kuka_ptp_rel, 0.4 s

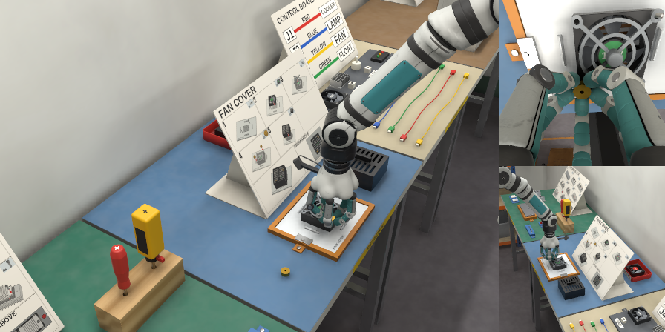R joints -40 42 101 0 36 167, 473 349 54, 0 0 -100, -59 -80 0, 17, tips 0 -18 146, 16 -6 146, 10 13 146, -9 13 145, -15 -6 145. Torso joints 707. Base. Camera -206 1064 922, 66 -46 -59, -58 -81 -1

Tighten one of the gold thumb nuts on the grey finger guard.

PTP_REL {A1 0.08, A2 -0.08, A3 0.18, A4 0.41, A5 -0.31, A6 -27.01}
GRIP(23.3)
SET_thumb({thumb_x 0.0, thumb_y -5.2, thumb_z 0.7})
SET_index({index_x 5.1, index_y -1.2, index_z 1.1})
SET_middle({middle_x 3.5, middle_y 4.0, middle_z 0.3})
SET_ring({ring_x -3.4, ring_y 4.3, ring_z 0.0})
SET_little({little_x -4.2, little_y -1.7, little_z 0.9})
